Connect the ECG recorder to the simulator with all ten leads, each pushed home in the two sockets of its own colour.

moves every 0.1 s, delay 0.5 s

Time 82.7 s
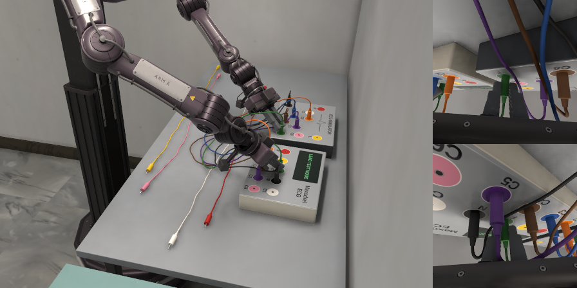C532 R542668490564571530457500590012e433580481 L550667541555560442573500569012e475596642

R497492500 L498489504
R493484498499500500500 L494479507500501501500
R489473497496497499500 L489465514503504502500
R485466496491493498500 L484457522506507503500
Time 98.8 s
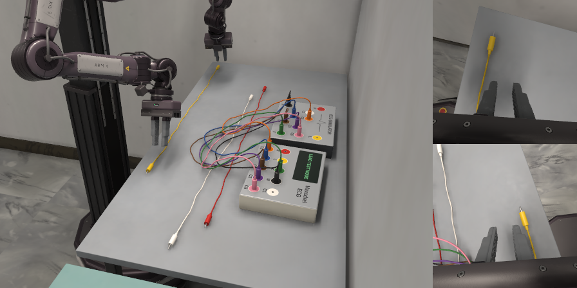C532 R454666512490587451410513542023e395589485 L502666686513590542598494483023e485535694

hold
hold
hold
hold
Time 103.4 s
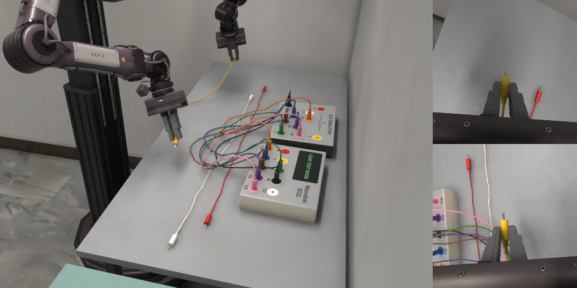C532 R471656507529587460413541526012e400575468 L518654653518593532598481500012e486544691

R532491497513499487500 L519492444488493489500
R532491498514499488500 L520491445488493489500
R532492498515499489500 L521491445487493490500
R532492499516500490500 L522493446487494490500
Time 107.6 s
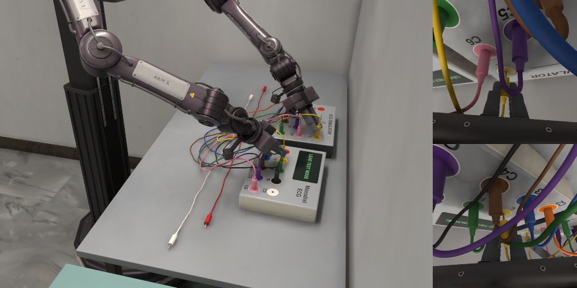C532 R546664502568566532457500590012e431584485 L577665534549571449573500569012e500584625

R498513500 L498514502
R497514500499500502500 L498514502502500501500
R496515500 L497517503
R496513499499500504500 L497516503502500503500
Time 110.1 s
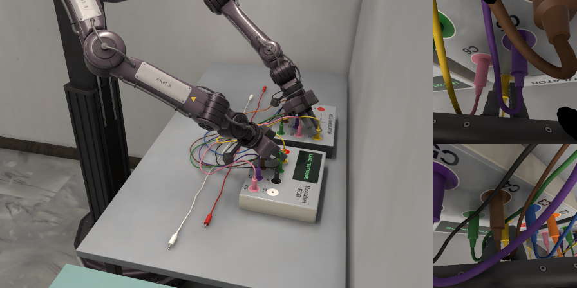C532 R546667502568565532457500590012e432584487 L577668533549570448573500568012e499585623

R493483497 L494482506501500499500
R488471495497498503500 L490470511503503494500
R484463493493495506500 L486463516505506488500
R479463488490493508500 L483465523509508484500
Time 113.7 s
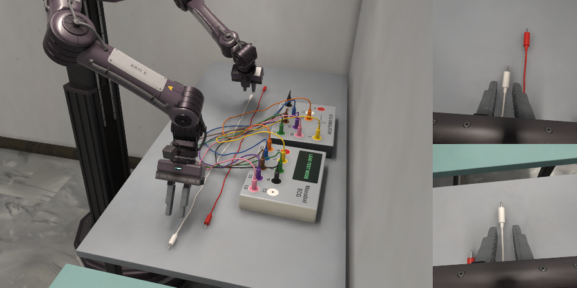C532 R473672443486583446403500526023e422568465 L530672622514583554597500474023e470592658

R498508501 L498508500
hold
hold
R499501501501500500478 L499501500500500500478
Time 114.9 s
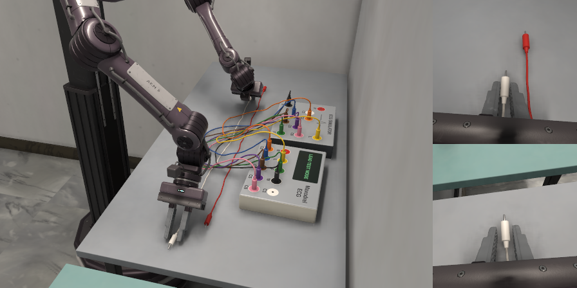C532 R472682434479571433405500530022e432575476 L532682626521570568596500471012e480591651

R501484501500499499500 L500484500498501499500
R502472504500498494500 L501472498495501495500
R504464509500496488500 L500464494491501490500
R508462514501494482500 L501462489486501486500
R512465520503493479500 L502465483483502483500
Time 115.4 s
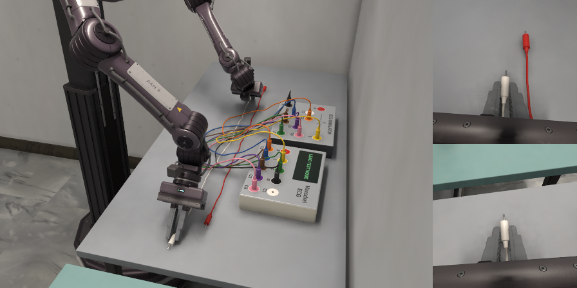C532 R472682434479571433405500530012e432575476 L532682626521570568596500471012e480592651

R515471525506493478500 L504468478482502482500
R518475528509494479500 L507472474480502483500
R520478530511496480500 L508476470479502485500
R521481531514498481500 L507479468479502486500
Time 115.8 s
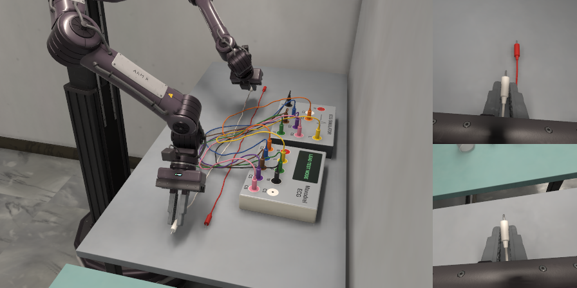C532 R474670437491573432404512525012e423569467 L533669624530574560594487470012e480587660

R520483532517499483500e488486494 L507481467478502486500e522484499
R521485532518501484500 L509482467477501487500e516490496
R522487532519502486500 L514485468477500490500e504497499
R524487531521503488500 L520487470476500492500e495501503
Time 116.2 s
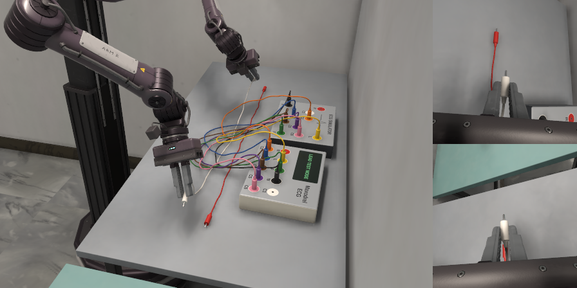C532 R481657447521577440411540520012e410556457 L535656614551578536586455476012e485577672

R527487527522505490500 L525491474475499495500e489503507
R531488521522506491500 L530493478474497498500e490502507
R536490513521506492500 L533495481474496501500
R539492505521507493500 L535497483475495505500
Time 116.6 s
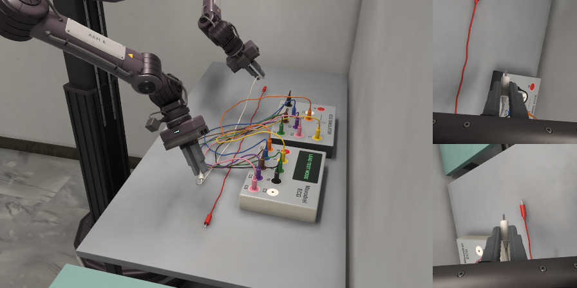C532 R491651461542582460423555533012e404550454 L539648599567574509575434494012e494569672

R539494497522508494500 L535498484476494509500
R539497492522508494500 L535499485477493511500
R538501490522508494500 L534503486479493513500
R535506491522509495500 L532508487480493514500
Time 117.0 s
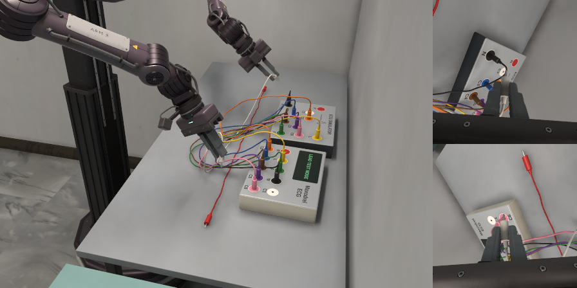C532 R504646472552584484435551556012e404550454 L552644587572568485570432522012e491570674

R529512492522508496500 L527514489480493515500
R522517495521507497500 L520518491481493516500
R513516497518504499500 L512515495485495514500
R506511499513501500500 L505510498489497511500
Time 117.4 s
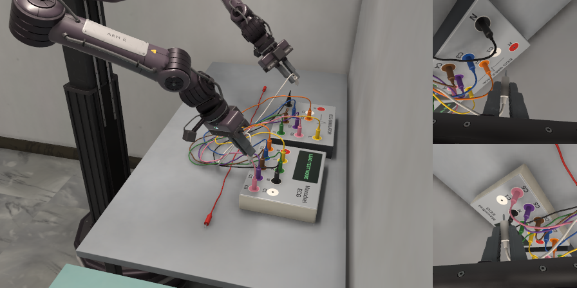C532 R522644470559580505447534578012e411554456 L567644580565569467574455550012e489573673

R501504499507500500500 L500504500494498506500
R499500500 L499500500
hold
hold
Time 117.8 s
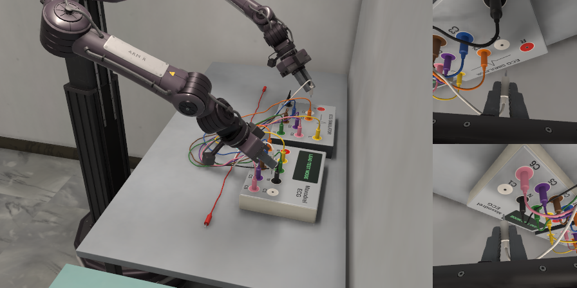C532 R534650467564573524458508590012e422561461 L579651575553571453574489566012e492579664

R498510500 L499509501
R498520501 L499519502
R498522501 L498522501
R498518501 L499518501
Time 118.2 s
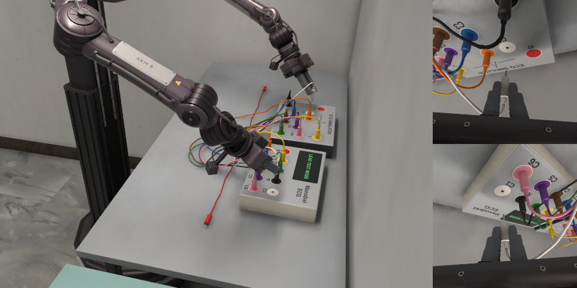C532 R535652466564570530458500591012e427564464 L580653575548571448573500568012e492580661

R498514501 L499513501
R499510501 L498510501
R499507500 L498508501
R498505501 L499505500
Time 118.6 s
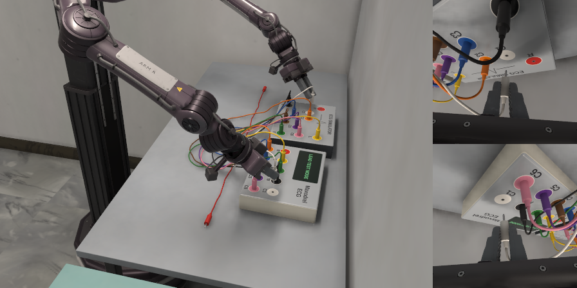C532 R535658466564570530458500591012e429566466 L580658575548571448573500568012e492581659

L500502501
hold
hold
R498505500 L500505501
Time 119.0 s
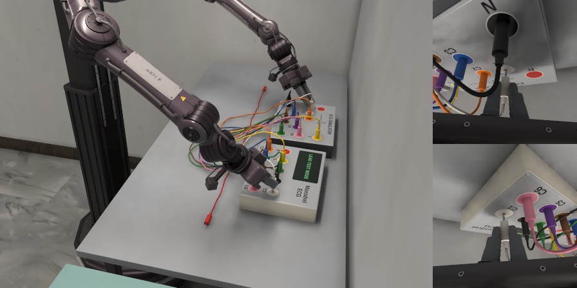C532 R535664466564570530458500591012e432569470 L579664575548571448573500568012e492583656

R498510500499500502500 L499511502
R497513499 L499514502501500501500
R496513499 L499514502
R496515499499500503500 L498516503503500502500
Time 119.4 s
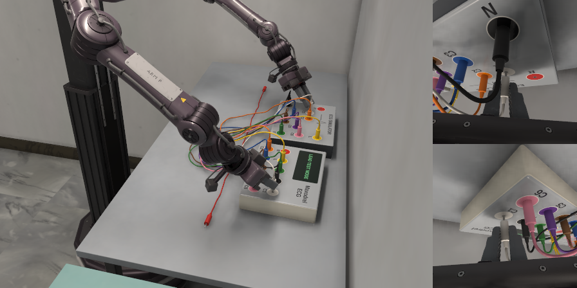C532 R535665466565570530458500591012e434570471 L579665575548570448573500568012e492584655

R495516499 L498517503
R495514498499500505500 L498516503
L497515504503499503500
hold
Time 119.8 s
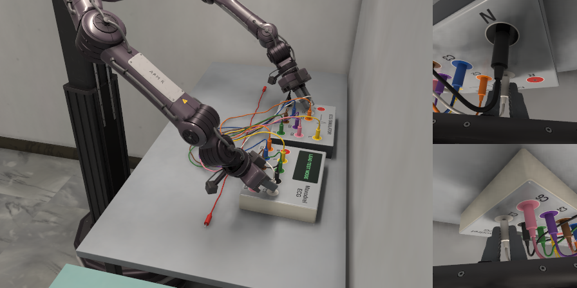C532 R535667466565569530457500590012e436570474 L579666575549570447573500568012e492584653

R494513498498501504500
hold
hold
R496506499499501503500 L498508502503500502500
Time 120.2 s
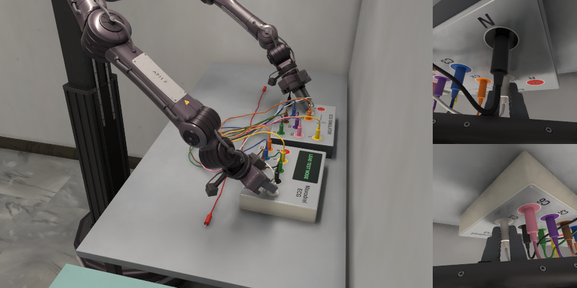C532 R535668466565569531457500590012e439571476 L579667575549570447573500568012e492584652

R498500500500501502511 L499501501502500501511
R498498500 L500500501
R498498500499500501500
hold
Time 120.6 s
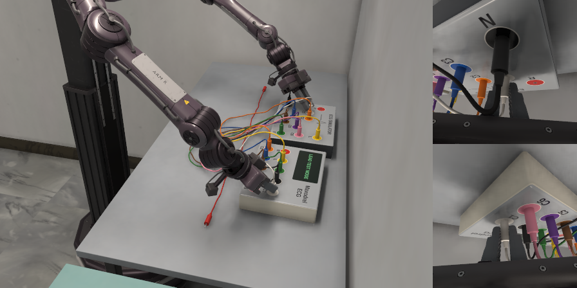C532 R535668466565569531457500590012e439571476 L579667575549570447573500568012e492585652

hold
L498499501
L497497501
R496494501 L496492503
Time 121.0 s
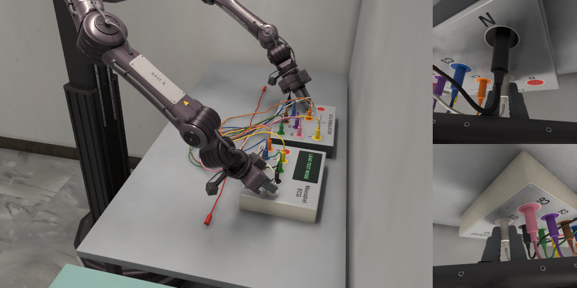C532 R535668466564570530458499591017e436571474 L579667575548570448573500568012e492585653

R494489500 L495485505
R492482498494500497500 L492474508504503501500
R490476497488500495500 L490466511509506502500
R488473496482499496500 L487465515514508503500
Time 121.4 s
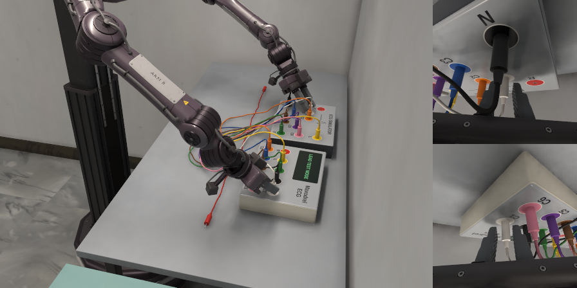C532 R535668466564571530458500591023e435570473 L579668575548571449573500568023e492584653

R489473496477498497500 L485469520517510504500
R486476497476497500500 L484477527518511505500
R483479497476497504500 L483485533518511505500
R480484497477496507500 L482494535518511505500
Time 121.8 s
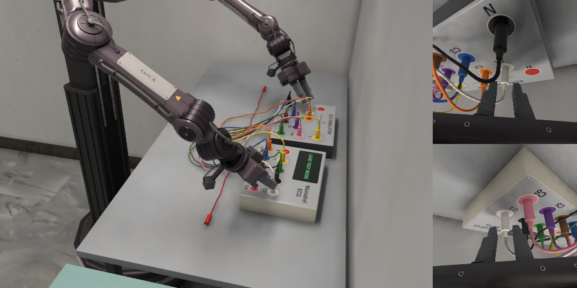C532 R533662465566571526458507590023e429569468 L577659577546574450575498566023e491582659

R476489497477496509500 L481501536518511505500
R473496497478496511500 L481504537518511505500
R472502498479496512500e503493497 L481505537518511505500
R473508498480496514500 L483505536518511505500
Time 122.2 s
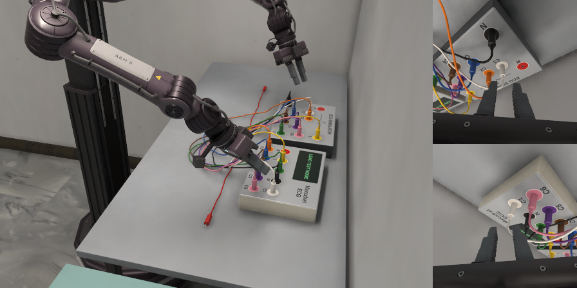C532 R527651463567574503455537581023e415563460 L571647587535587465584488552023e495573667

R475512498481496515500 L482507536518511505500
R477516499482496516500 L483510535518511504500
R478518499483496518500 L483514534518511504500
R480519499484496519500 L483518532518511505500
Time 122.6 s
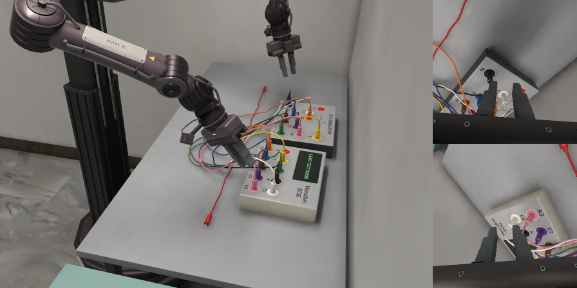C532 R516647462556581480444554562023e410557457 L563648603524596484592482533023e498567671

R482521498486497520500 L484521530518510505500
R484523499489497522500 L485524528519510504500
R486524499492497523500 L486526526519511504500
R488522499496497524500 L488525522518511505500
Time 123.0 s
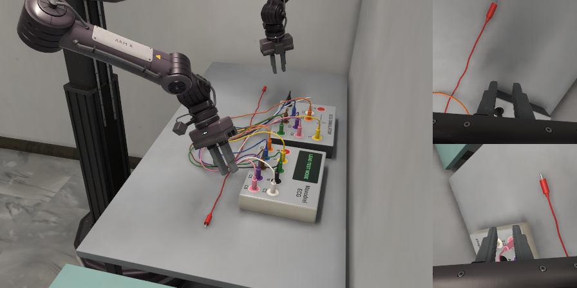C532 R506653461538583460427554542023e414557458 L555652618517598507598482512023e499564671

R489519500499498524500 L490521519517510504500
R492513501502499520500 L492515514514509503500
R494508501504499515500 L494510509511507502500
R496503500 L496504504506503501500
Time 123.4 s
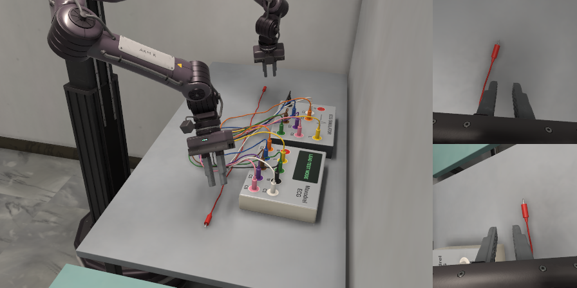C532 R499663460515582445411535528023e425565464 L549662631514594532599488492023e500567668

R497501500501500502500
hold
L499499500500500500500
hold
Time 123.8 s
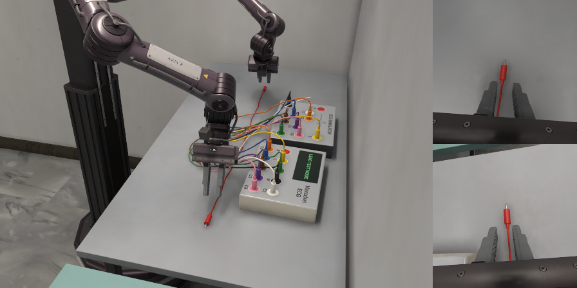C532 R495670460489583445403504525023e438572476 L546671639514585551597498476023e501572660

R499500498499500500500 L500501501501500500500
R497506489493499501500 L502506509506500498500
R496513480488497502500 L503512516512501496500
R495518481487497503500 L502517516513501497500
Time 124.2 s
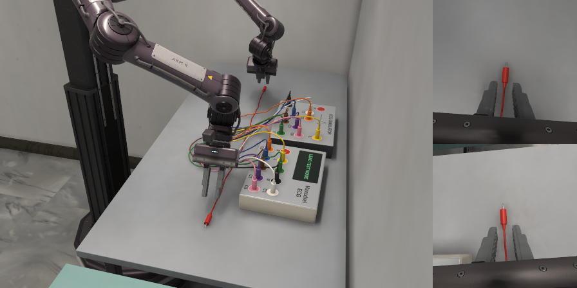C532 R495671460486583447403500525023e441572479 L545671640514583554597500474023e502574658

R497519487489497502500 L502518511510501497500
R498517494494498501500 L501516505506501498500
R498513498498499500500 L499513502
R498507500 L499507500
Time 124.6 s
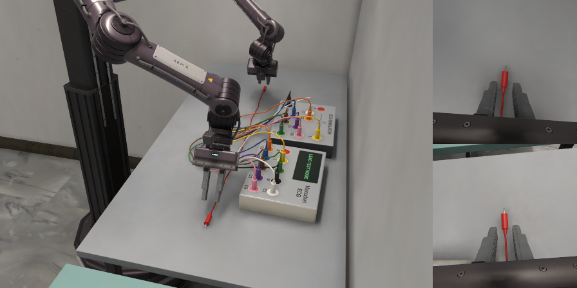C532 R494673457486579441403500524023e442573480 L546673642516579559597500474023e502574656

L499502499
hold
R499500500500500500478 L499501499499500500478
hold
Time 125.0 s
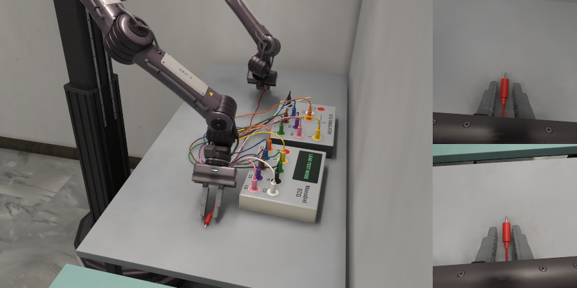C532 R494681452485571431402500521023e446576489 L547681646519570568596500473023e502578648

hold
hold
hold
L498501500
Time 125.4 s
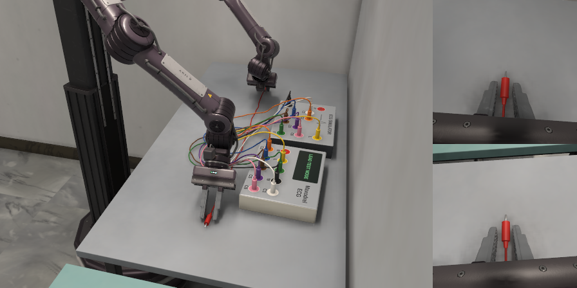C532 R493682452486570430402500520023e447577491 L547682647519570569596500473022e502579647

hold
hold
R499491500 L498491499
R499481501501500499500e496490483 L497480498499500500500
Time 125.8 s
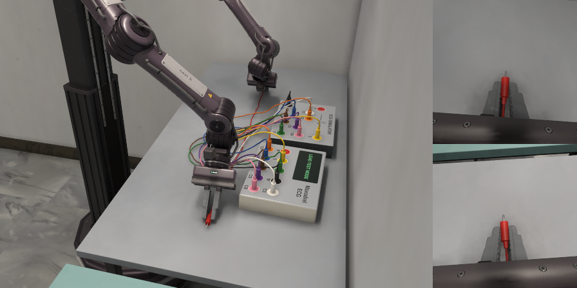C532 R493682452486570430402500520012e447577491 L547682646519570569596500473012e502579647

R499468502504500495500e489482468 L497467492495502498500
R499459505507500491500 L496459484491505495500
R500456511511500488500 L495458476486506494500
R503457519514500485500 L493462467480505493500
R507461528516502483500 L492467460477502494500e498478528
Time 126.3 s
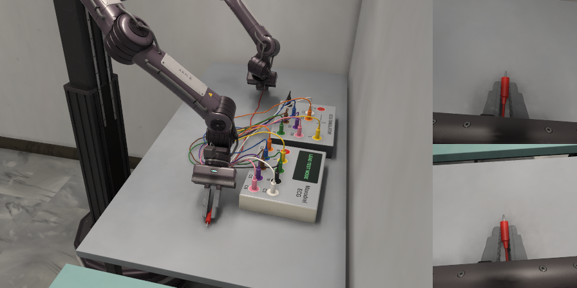C532 R494680452486570430402500520012e447577489 L547680646519571568596500473012e502579648

R511467534517503484500 L493473456476499495500e499482520
R515474538517505485500 L494478453475496497500e498488513
R519478539518507486500 L493482451475493498500e497493509
R523482538518508487500 L494484451476491498500
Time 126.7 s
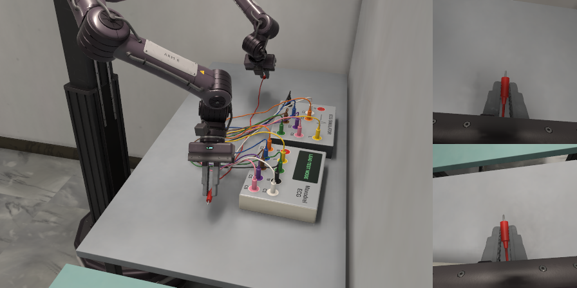C532 R494663456498580440403512520012e437568472 L546664638529580553594488467012e501573661

R528486536518509487500 L498484451477491499500
R533491535518510488500 L509485454477490499500
R536494532518511489500e511506508 L523488460477489499500
R538496530518512489500e512507509 L537491470478488499500
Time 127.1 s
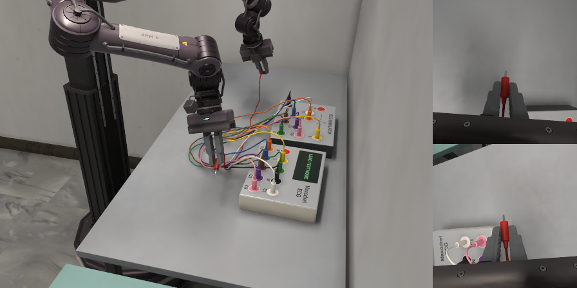C532 R500650471516591461410529531012e426563463 L543652618534591523593471478012e499565671

R539496529517512489500e511509511 L546494479478487499500
R537497529517512489500 L549496485478487500500
R537497530518512489500 L550496488478487500500
R537502529518511489500 L550499488479486499500
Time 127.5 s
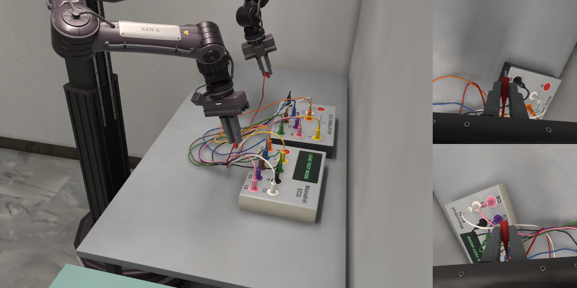C532 R513645486529594483421533552012e425565464 L545646597534594495594466504012e498564673

R537506528519510489500 L549504488480485500500
R531513524519509490500 L543512489480485501500
R525519519519507490500 L535519492480485501500
R516518513517505491500 L522520496483487502500
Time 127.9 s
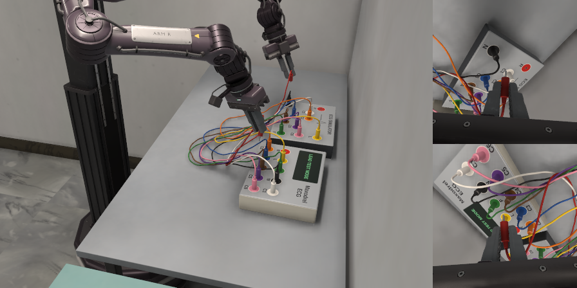C532 R530644499542591502438527574012e430568469 L565644588537588472590472532012e499565671

R507514507514503492500 L511516498487490502500
R502507503509502495500 L503509499493494501500
L499503500498498501500
hold
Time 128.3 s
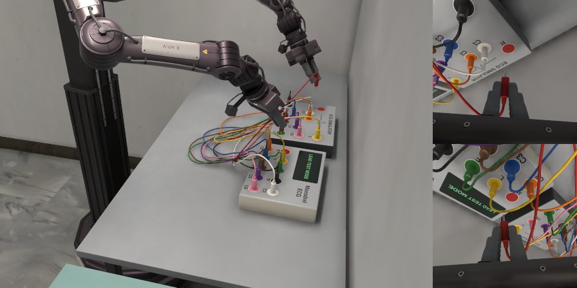C532 R546648511556580519453512588012e434575477 L586647583544577455581487558012e499571664

L499500500500500500500
hold
R498500500
R497507500 L498506500
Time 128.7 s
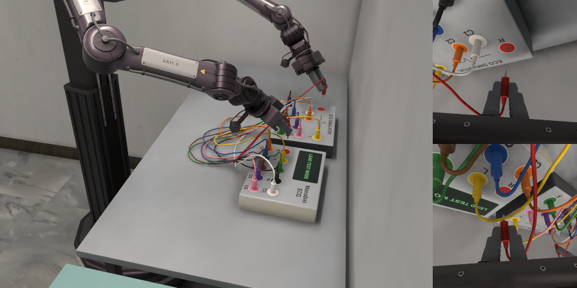C532 R550653514565570530458500591012e433580482 L591653582549571449573499568012e498577658

R496517500 L497516500
R497521500 L498520500
R499520500 L499518500
R499515500 L499514500
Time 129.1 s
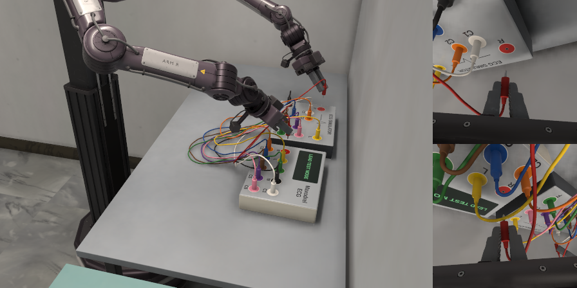C532 R550653514564571530458500591012e433580482 L591653582548571449573500568012e498577658

R498511499 L498510500
R498508499 L498507500
R498506499 L499505500
L499503499
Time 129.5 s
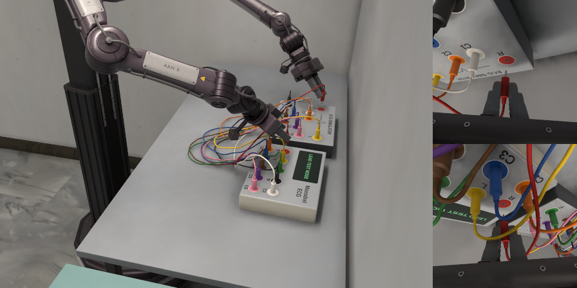C532 R550660514564571530458500591012e434581485 L591660582548571449573500568012e498579655

hold
L499501500
R499501499
L499501500
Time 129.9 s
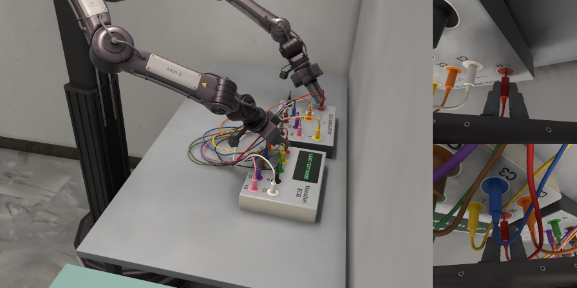C532 R549665514564570530458500591012e436582488 L590665582548571448573500568012e498580652

R498506499 L499506500
R498511499499500501500 L498512501
R497513499 L498514501501500501500
R497514498499500502500 L497515501502500502500
R496514498499500503500 L497516502
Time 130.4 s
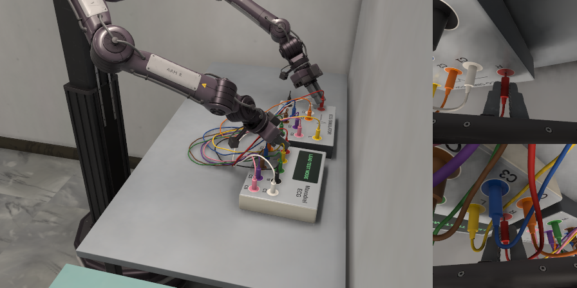C532 R549666514565570530458500591012e437582488 L590665582548571448573500568012e498580651

R496516498499500504500 L497516502503500503500
L496515502
R495517498 L496516502
hold
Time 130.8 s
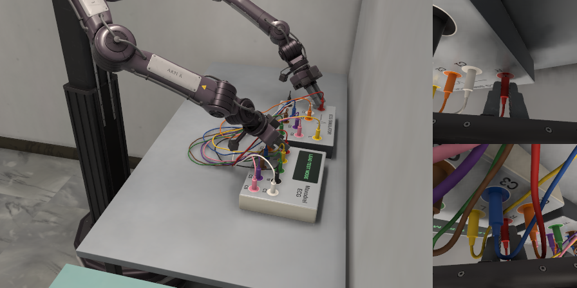C532 R549668514565570530458501591012e438583490 L590667582549570448573500568012e499581649

hold
R497508499499500503500 L497509501502500502500
R498501499499500502511 L498503500501500501511
R498499500 L499501500
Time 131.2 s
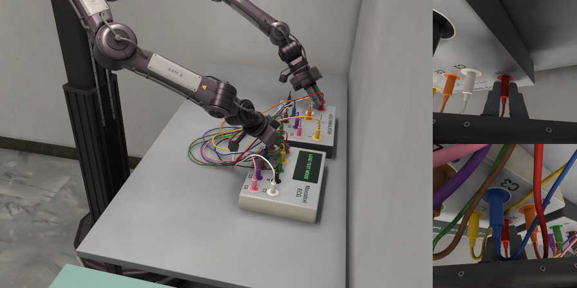C532 R550668514566569530458501591012e440582491 L590668582549570448573500568012e499581647

hold
R498499500500500501500
hold
hold
R498497499 L497496500
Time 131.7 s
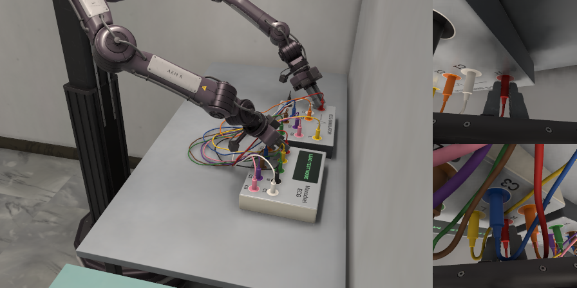C532 R550668514565570530458501591012e438583490 L590668582549570448573500568012e498581649

R495490498 L495489502
R492481497 L493480505
R488469495499500502500 L488467510502500502500
R483460492499501504500 L483457511503500503500
